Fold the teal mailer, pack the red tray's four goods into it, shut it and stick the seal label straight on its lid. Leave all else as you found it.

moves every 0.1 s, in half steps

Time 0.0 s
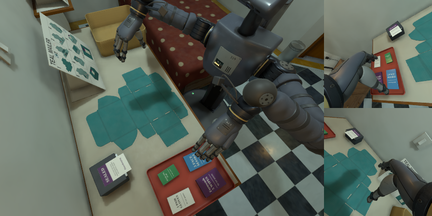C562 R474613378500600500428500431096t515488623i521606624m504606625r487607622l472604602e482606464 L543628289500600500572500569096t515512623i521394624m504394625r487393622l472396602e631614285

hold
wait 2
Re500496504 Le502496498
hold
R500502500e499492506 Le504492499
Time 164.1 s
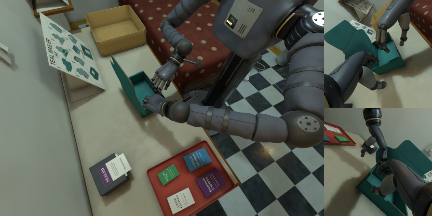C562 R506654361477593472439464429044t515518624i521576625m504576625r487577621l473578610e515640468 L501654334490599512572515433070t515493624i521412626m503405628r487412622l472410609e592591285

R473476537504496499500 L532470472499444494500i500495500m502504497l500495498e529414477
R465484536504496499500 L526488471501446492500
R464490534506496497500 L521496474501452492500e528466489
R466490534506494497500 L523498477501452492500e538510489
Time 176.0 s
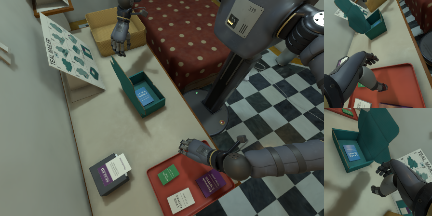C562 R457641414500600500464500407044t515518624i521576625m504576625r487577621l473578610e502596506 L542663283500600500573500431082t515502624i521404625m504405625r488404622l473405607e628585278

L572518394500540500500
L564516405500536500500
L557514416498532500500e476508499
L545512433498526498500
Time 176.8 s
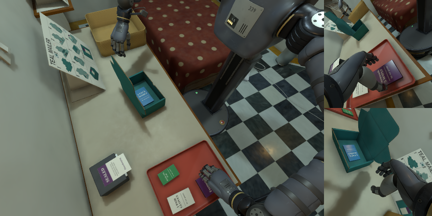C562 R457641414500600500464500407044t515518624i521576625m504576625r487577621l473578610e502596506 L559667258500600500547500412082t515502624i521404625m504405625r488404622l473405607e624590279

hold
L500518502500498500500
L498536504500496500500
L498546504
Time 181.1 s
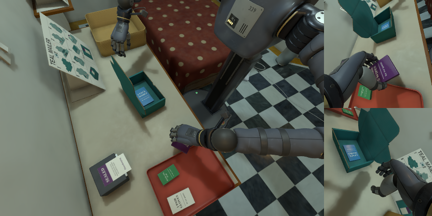C562 R457641414500600500465500407044t515518624i521576625m504576625r487577621l473578610e502596506 L529658303501600500587499451070t515496624i521411625m504411625r488410622l473414609e623582278

L436486595502466502500e431480504
L436488595502466500500e428510509
L433488601500462500500t499484500m500504500r500502500e425546517
L428488606500458500500
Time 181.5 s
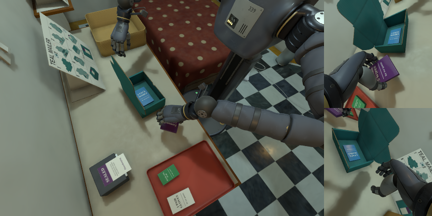C562 R457641414500600500464500407044t515518624i521576625m504576625r487577621l473578610e502596506 L514656324501600500597499475070t515496624i521411625m504410625r488410622l473414609e607584280

L422488607500454502500
L418492611500448502500
L414496610500442500500e366540576
L414500608500436500500e361532598
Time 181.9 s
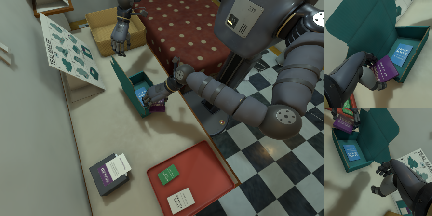C562 R457641414500600500464500407044t515518624i521576625m504576625r487577621l473578610e502596506 L497654347501600501599499514070t515496624i521411625m504410625r488410622l473414609e582593291

L414502606498434500500
L421516599498440500500
L436546581498450500500
L457572555498464500500
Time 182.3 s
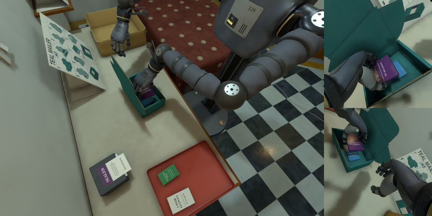C562 R457641414500600500464500407044t515518624i521576625m504576625r487577621l473578610e502596506 L481660367500600501586499551070t515496624i521411625m504410625r488410622l473414609e558601317

L479582526500482500500e480538560
L495576505500494500500e498530530
L502562496e504526515
L502542496t500490500i500505500m500503500
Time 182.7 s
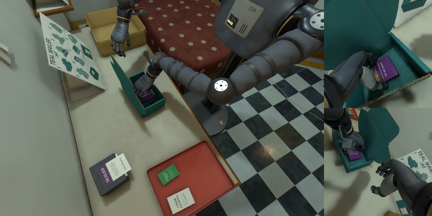C562 R457641414500600500465500407044t515518624i521576625m504576625r487577621l473578610e502596506 L479675369501600500583499556070t515496624i521411625m504410625r488410622l473414609e556608326

L500520496t500498500i500501500m500501500r500501500
Lt500501500i500499500m500499500r500499500l500499500
Lt500502500i500497500m500497500r500497500
Lt500503500i500496500m500496500r500495500l500496500
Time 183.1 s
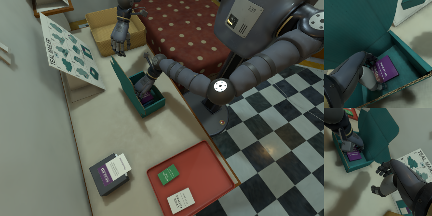C562 R457641414500600500464500407044t515518624i521576625m504576625r487577621l473578610e502596506 L479676369500600500583499556075t515499624i521409625m504408625r488408622l473413609e556609326

Lt500505500i500494500m500494500r500494500l500493498
Lm500496500l500491497
hold
hold
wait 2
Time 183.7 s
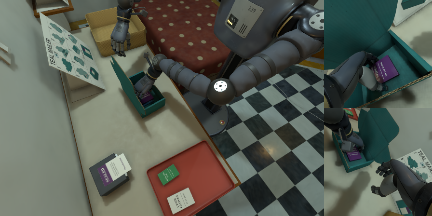C562 R457641414500600500464500407044t515518624i521576625m504576625r487577621l473578610e502596506 L479676368501600500583499556085t515503624i521403625m504404625r487403622l472403606e556609326

L500472500
L502440496500498500500t500498500i500501500r500501500l500501500
L515412480500490500500t501494501i500503501m500501500
L533406460500482500500t500496500i500503500m500503500r500503500l500502501e508456453
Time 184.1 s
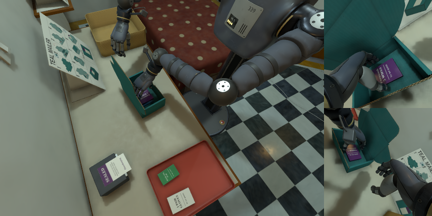C562 R457641414500600500464500407044t515518624i521576625m504576625r487577621l473578610e502596506 L480665367500600500581500558082t515501624i521404626m504404625r487404622l473404606e556605323

L555428430500470500500t500497500i500501500m500501500r500504500l500502501e526466437
L572462404500458500500t500494500i500503500m500502500r500505500l500504502e543486431
L580486391500452498500t500497500i500504500m500505500r500504500l500502501e555502430
L581496387500452498500t500496500r500505500l500504502e563506433
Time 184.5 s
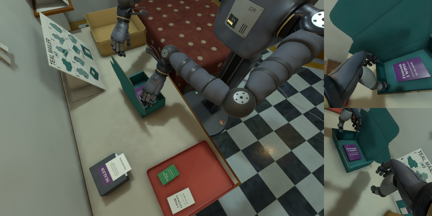C562 R457641414500600500465500407044t515518624i521576625m504576625r487577621l473578610e502596506 L494655349499600501562500578072t515495625i521408626m504407625r488409622l472407608e565601308

L571504382500454498500i500503500m500505500r500503500e566506438
L560508376498456498500t500499500i499500500m499500500e565502444
L546514371498460498500t500494500i500503500m500501500e563498449
L534516369500462498500t500499500i500499500e560496457
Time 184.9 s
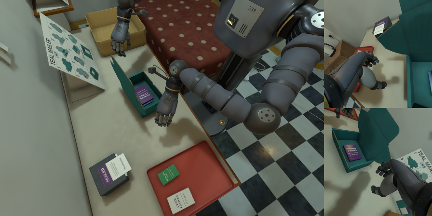C562 R457641414500600500464500407044t515518624i521576625m504576625r487577621l473578610e502596506 L507656323500600500535500594067t515493625i521411626m504411625r488412622l472410609e579601296

L529518367500464500500t500494500i500503500m500503500e555496464
L527518366500466500500t500503500i500501500m500502500e550494470
L527518366498466500500e543496475
L526518368498466500500e534496482
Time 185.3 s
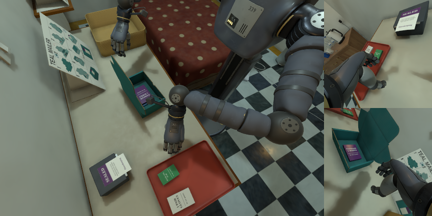C562 R457641414500600500464500407044t515518624i521576625m504576625r487577621l473578610e502596506 L513660294500600500509500600064t515492625i521413626m504413625r488412622l472410609e590600289

L526518368500466500500e528496485
L524518368500466500500e519496490
L524516368498466500500e511496495
L524514374498468500500
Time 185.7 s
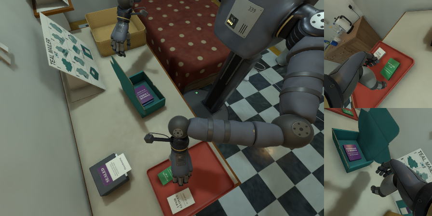C562 R457641414500600500464500407044t515518624i521576625m504576625r487577621l473578610e502596506 L519664266500600501484499599066t515494625i521413626m504413625r488412622l472410609e594600287

L522514388498472500500
L518514403498476500500
L514510423498480502500
L509506441498484502500
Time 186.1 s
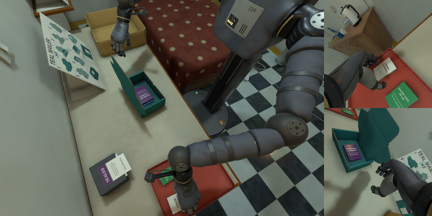C562 R457641414500600500464500407044t515518624i521576625m504576625r487577621l473578610e502596506 L523667244500600501466499594066t515494625i521413626m504413625r488412622l472410609e591600289

L504504468498492500500
L501500490
hold
hold
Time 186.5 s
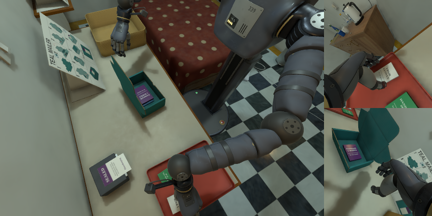C562 R457641414500600500464500407044t515518624i521576625m504576625r487577621l473578610e502596506 L524667240500600500462500593066t515494625i521413626m504413625r488412622l472410609e589600290

L500518502
L498536504
L498546504
L498544502
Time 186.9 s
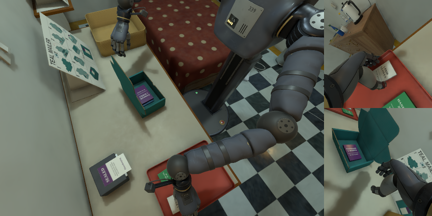C562 R457641414500600500464500407044t515518624i521576625m504576625r487577621l473578610e502596506 L523673241500600500462500593066t515494625i521413626m504413625r488412622l472410609e587603292

L500540502
L502528500
L502514500
hold
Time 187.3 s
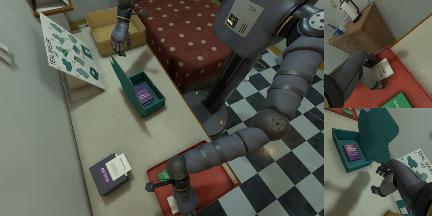C562 R457641414500600500464500407044t515518624i521576625m504576625r487577621l473578610e502596506 L523678241500600500462500593066t515494625i521413626m504413625r488412622l472410609e585606294

hold
Lt500496500i500503500m500504500r500504500l500504500
Li500504500m500505500r500505500l500505500
Lr500505500l500505500
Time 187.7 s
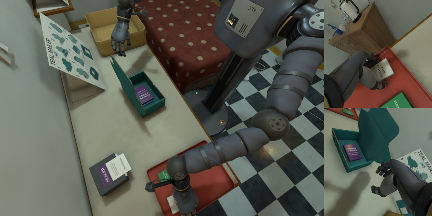C562 R457641414500600500464500407044t515518624i521576625m504576625r487577621l473578610e502596506 L523678241500600500462500593064t515494624i521414626m504415625r488415622l473414609e585606294

Lt500495500i500504500m500505500r500505500l500505500
Li500504500m500505500r500505500l500505500
Lt500495500i500505500m500505500r500505500l500505500
Lt500499500m500505500r500505500l500505500
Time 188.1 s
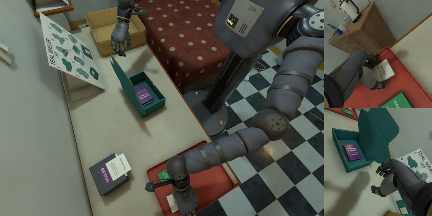C562 R457641414500600500464500407044t515518624i521576625m504576625r487577621l473578610e502596506 L523678241500600500462500593060t515492624i521415625m504419625r488420622l472420609e585606294

Li500505500m500499500r500500499l500505500
Lt500499500i500505500r500499500l500505500
L500510502l500505500
Li500505500l500505500
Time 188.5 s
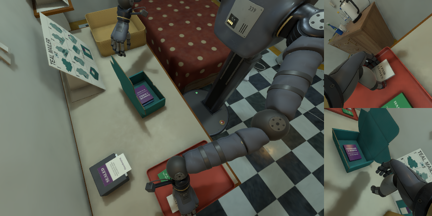C562 R457641414500600500464500407044t515518624i521576625m504576625r487577621l473578610e502596506 L523678241500600499462501593060t515493624i521417625m504419625r487420622l472428609e585606294

Ll500505500
Li500505500l500505500
Ll500505500
Lt500494500i500502500m500501500l500490500
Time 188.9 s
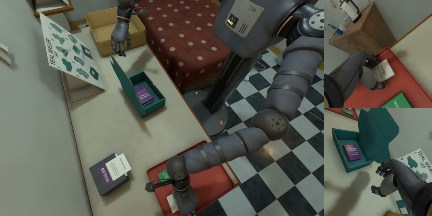C562 R457641414500600500464500407044t515518624i521576625m504576625r487577621l473578610e502596506 L523678241500600499462501593060t515493624i521418626m504419625r487420622l472433609e585606294

Lt501489500i500504500m500502500r500501500
Lt501483499i500507499m500504500r500502500
Li500508499
Lt501484498i500509499m500506499r500503500l500501500
Ll500502500
Lt501484499
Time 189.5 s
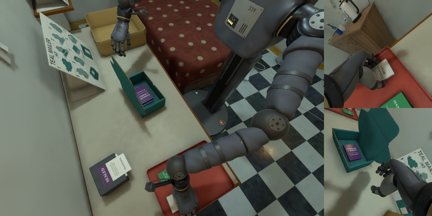C562 R457641414500600500464500407044t515518624i521576625m504576625r487577621l473578610e502596506 L523678241500600500462500593055t515490624i521420625m504420625r487421622l472424609e585606294

hold
hold
L502482502e507484489
L501454508
L494426535500508500500
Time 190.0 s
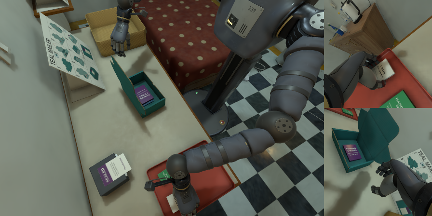C562 R457641413500600500464500407044t515518624i521576625m504576625r487577621l473578610e502596506 L523672242500600500463500593055t515490624i521420625m504420625r487421622l472424609e587603292

L487418573502520500500
L481438606500528500500
L477468624500532500500t499484498r500503499e518488488
L475486634502534498500
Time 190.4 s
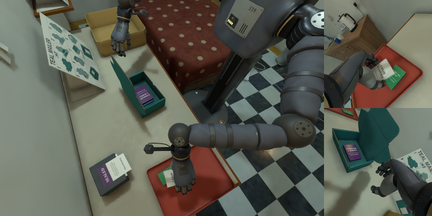C562 R457641414500600500464500407044t515518624i521576625m504576625r487577621l473578610e502596506 L519661265500600499483501599055t515490624i521420625m504420625r487421622l472424609e594599287

L473486636502534498500
L475486636502536500500
L475486638502536500500e474504513
L475486636502534498500e464502518
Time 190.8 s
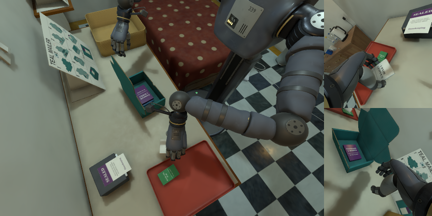C562 R457641414500600500464500407044t515518624i521576625m504576625r487577621l473578610e502596506 L513658294500600500509500600055t515490624i521420625m504420625r487421621l472424609e591600289

L473486636500534498500e455504525
L475488634500534500500e452506530
L473486634502536500500e447506536
L470488631502538500500e442506541
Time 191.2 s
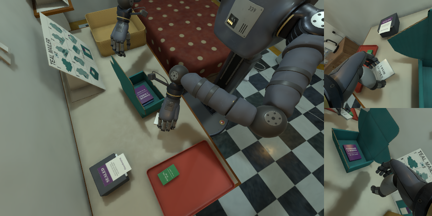C562 R457641414500600500464500407044t515518624i521576625m504576625r487577621l473578610e502596506 L507655323500600500534500594055t515490624i521420625m504420625r487421621l472424609e580601295

L460490628500538500500e436500548
L445494622500542500500
L429496616502546500500
L422500611502546500500
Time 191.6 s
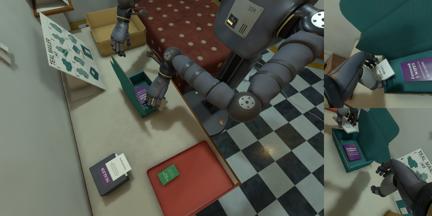C562 R457641414500600500464500407044t515518624i521576625m504576625r487577621l473578610e502596506 L494654349500600500562500578055t515490624i521420625m504420625r487421621l472424609e566601307

L420504607500546500500e441492569
L428526594500542502500e454498565
L440548577502536502500e469514559
L466568546502522500500e487528543
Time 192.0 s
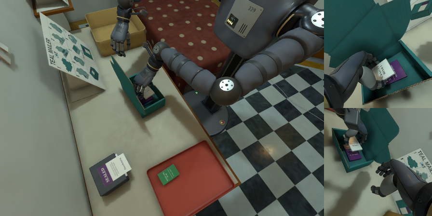C562 R457641414500600500464500407044t515518624i521576625m504576625r487577621l473578610e502596506 L480661368501600500582499557055t515490624i521420625m504420625r487421621l472424609e556602321

L486572518
L498564502502502502500t498484498m500506499r501503500
L500546498t499488499i500506500m500504500r501502500
L500524496t500496500i500502500m500501500r500501500
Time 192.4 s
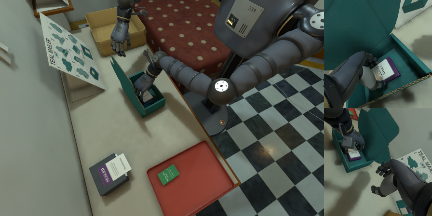C562 R457641414500600500464500407044t515518624i521576625m504576625r487577621l473578610e502596506 L479672369500600500583500556055t514490624i521420625m504420625r488421622l472424609e556608326

Lt501501500i500499500m500499500r499500500l500499500
Lt501502500i500497500m500497500r499498500l500497500
Lt500502500i500496500m500496500r500496500l500496500
Lt500503500i500495500m500495500r500495500l500495500
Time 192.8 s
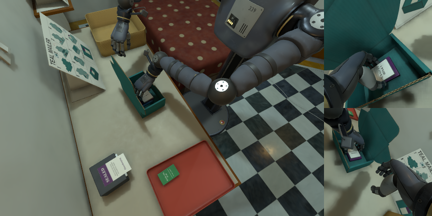C562 R457641414500600500464500407044t515518624i521576625m504576625r487577621l473578610e502596506 L479673369499600500583500556060t515493624i521418625m504418625r487418622l472420609e556608326

Lt500504500i500492500m500492500r500492500l500489500
Lt500502500i500492500m500492501r500494500
L500504498i500495500m500492501
Lt500499500i500500501m500494501l501499499
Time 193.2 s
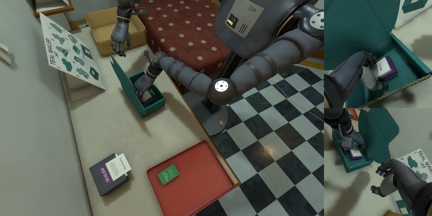C562 R457641414500600500464500407044t515518624i521576625m504576625r487577621l473578610e502596506 L479673369500600500583500556071t515496624i521410625m504410625r487411622l472411609e556608326

Li500502500
Lm500499501
Lm500502500
Lm500503500
Lm500503500l499496499
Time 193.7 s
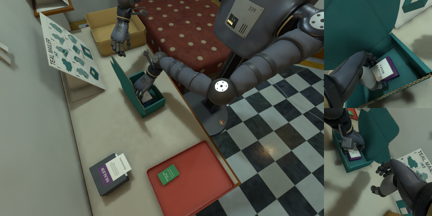C562 R457641414500600500464500407044t515518624i521576625m504576625r487577621l473578610e502596506 L479673369500600500583500556070t515495624i521412625m504408625r487411622l474413610e556608326

L500496500m500504500
L502472498
L505444493500498500500t500499500i500501500m500504500r501501500l500499500
L522422470500486500500m500501500e502462464
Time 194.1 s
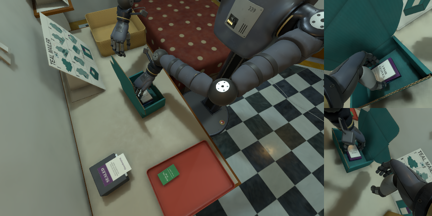C562 R457641414500600500464500407044t515518624i521576625m504576625r487577621l473578610e502596506 L480667368500600501583500556068t515495624i521412625m504412625r487411622l473410609e556606324

L543416445500474500500i500501500r500502500l500502500e515458445
L565442415500464498500t500494500i500504500m500501499e535476432
L577474397500456498500t500497500i500503500m500503500r500503500l500502500e549494430
L579494387500450498500t500495500i500503500m500502500r500502500e559506433
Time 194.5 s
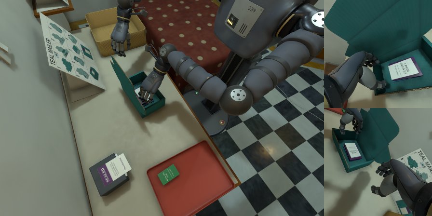C562 R457641414500600500465500407044t515518624i521576625m504576625r487577621l473578610e502596506 L492655352500600501566500575061t515491624i521415625m504414625r487413622l473412609e563601310

L575500382500448498500t501500500i500501500m500502500r500502500l500501500e562508437
L562508377498446498500t500501500m500501500e561506445
L546514371498446498500t500501500e556508457
L531520365500444498500e547504465
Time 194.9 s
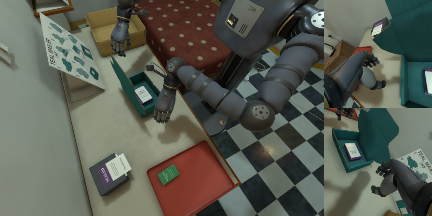C562 R457641414500600500464500407044t515518624i521576625m504576625r487577621l473578610e502596506 L505656326500600500533500594060t515491624i521416625m504416625r487415622l473413609e576602299

L519524363500444500500e535502474
L513524363498444500500e526502483
L513524365498444500500e517502490
L512524369498446500500e506502497
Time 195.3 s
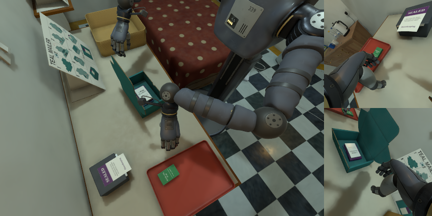C562 R457641414500600500464500407044t515518624i521576625m504576625r487577621l473578610e502596506 L509661297500600501492499600060t515491624i521416625m504416625r487415622l473413609e582603295

L512522372498448500500e500502502
L512520385500454500500e489500507
L508518400500460500500e480498512
L506512422498468500500
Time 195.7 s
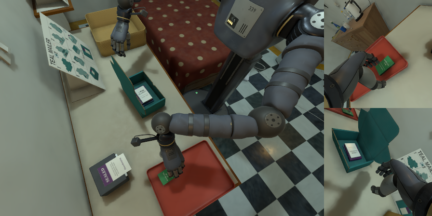C562 R457641414500600500464500407044t515518624i521576625m504576625r487577621l473578610e502596506 L511666272500600501458499591060t515491624i521416625m504416625r487415622l473413609e580603296

L503508442498476500500
L502504468498488500500
L501502490498496500500
hold
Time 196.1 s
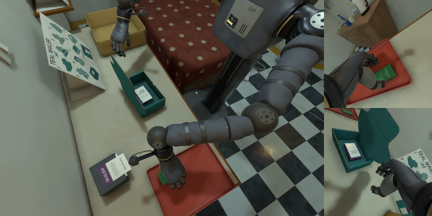C562 R457641414500600500464500407044t515518624i521576625m504576625r487577621l473578610e502596506 L512667264501600501448500585060t515491624i521416625m504416625r487415622l473413609e577603298

hold
L498518502500502500500
L496536501
L496546501500502500500
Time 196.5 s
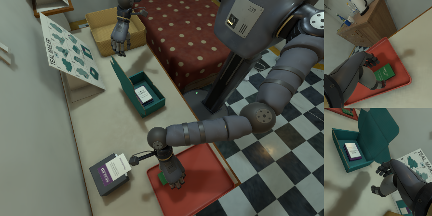C562 R457641414500600500464500407044t515518624i521576625m504576625r487577621l473578610e502596506 L512671264501600501448500586060t515491624i521416625m504416625r487415622l473413609e576604300

L498544502
L500538502
L500528500
L500514500
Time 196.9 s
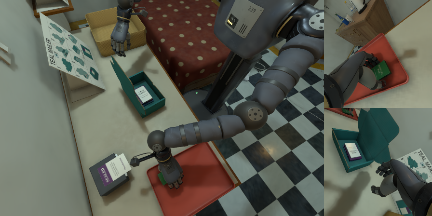C562 R457641414500600500464500407044t515518624i521576625m504576625r487577621l473578610e502596506 L511678264501600500449500586060t515491624i521416625m504416625r487415622l473413609e574608303

L502510502500502500500
hold
hold
Lt500495500i500505500m500504500r500504500l500505500
